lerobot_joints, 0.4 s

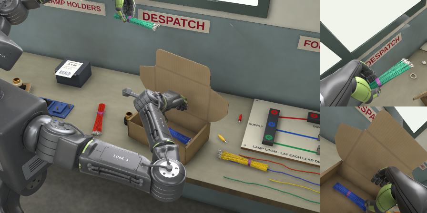R joints 60 77 -59 128 41 -63 60, 485 -301 141, 28 -1 -96, 96 -2 28, 50, tips 15 14 124, 21 79 125, 4 79 125, -13 80 121, -28 82 110. L joints 121 5 -101 48 101 -71 47, 635 -7 368, -1 -21 -98, -100 2 0, 19, tips 16 -29 124, 21 -64 125, 4 -62 125, -12 -60 121, -28 -60 109. Torso joints 353. Base. Camera -461 -897 1114, 63 43 -64, 56 -83 0
{"right_j1.pos": 60.1, "right_j2.pos": 76.8, "right_j3.pos": -59.5, "right_j4.pos": 128.4, "right_j5.pos": 41.2, "right_j6.pos": -63.2, "right_j7.pos": 59.8, "right_grip.pos": 52, "right_thumb_x.pos": 14.7, "right_thumb_y.pos": 14.3, "right_thumb_z.pos": 124.3, "right_index_x.pos": 21.4, "right_index_y.pos": 78.9, "right_index_z.pos": 125.5, "right_middle_x.pos": 3.8, "right_middle_y.pos": 79.5, "right_middle_z.pos": 125.3, "right_ring_x.pos": -12.8, "right_ring_y.pos": 79.8, "right_ring_z.pos": 121.1, "right_little_x.pos": -27.8, "right_little_y.pos": 81.8, "right_little_z.pos": 109.6, "left_j1.pos": 121.2, "left_j2.pos": 5.1, "left_j3.pos": -100.7, "left_j4.pos": 48.0, "left_j5.pos": 100.8, "left_j6.pos": -70.7, "left_j7.pos": 47.5, "left_grip.pos": 20, "left_thumb_x.pos": 15.8, "left_thumb_y.pos": -28.8, "left_thumb_z.pos": 123.9, "left_index_x.pos": 21.0, "left_index_y.pos": -63.5, "left_index_z.pos": 125.2, "left_middle_x.pos": 4.5, "left_middle_y.pos": -61.6, "left_middle_z.pos": 124.6, "left_ring_x.pos": -12.5, "left_ring_y.pos": -60.3, "left_ring_z.pos": 120.9, "left_little_x.pos": -27.8, "left_little_y.pos": -59.9, "left_little_z.pos": 109.4, "t1.pos": 353.0, "forward.pos": 0.0, "left.pos": 0.0, "turn_left.pos": 0.0}

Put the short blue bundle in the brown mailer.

{"right_j1.pos": 60.1, "right_j2.pos": 76.9, "right_j3.pos": -59.5, "right_j4.pos": 128.4, "right_j5.pos": 41.3, "right_j6.pos": -63.0, "right_j7.pos": 59.8, "right_grip.pos": 52, "right_thumb_x.pos": 14.8, "right_thumb_y.pos": 14.1, "right_thumb_z.pos": 124.3, "right_index_x.pos": 21.5, "right_index_y.pos": 79.0, "right_index_z.pos": 125.5, "right_middle_x.pos": 3.9, "right_middle_y.pos": 79.6, "right_middle_z.pos": 125.2, "right_ring_x.pos": -12.8, "right_ring_y.pos": 80.0, "right_ring_z.pos": 121.1, "right_little_x.pos": -27.7, "right_little_y.pos": 82.0, "right_little_z.pos": 109.6, "left_j1.pos": 121.3, "left_j2.pos": 4.9, "left_j3.pos": -100.7, "left_j4.pos": 48.0, "left_j5.pos": 100.8, "left_j6.pos": -70.7, "left_j7.pos": 47.6, "left_grip.pos": 4, "left_thumb_x.pos": 15.3, "left_thumb_y.pos": -47.8, "left_thumb_z.pos": 117.9, "left_index_x.pos": 20.6, "left_index_y.pos": -53.5, "left_index_z.pos": 122.1, "left_middle_x.pos": 4.7, "left_middle_y.pos": -55.1, "left_middle_z.pos": 122.0, "left_ring_x.pos": -12.2, "left_ring_y.pos": -57.5, "left_ring_z.pos": 120.0, "left_little_x.pos": -27.8, "left_little_y.pos": -59.9, "left_little_z.pos": 109.4, "t1.pos": 353.0, "forward.pos": -16.3, "left.pos": -67.7, "turn_left.pos": -0.2}
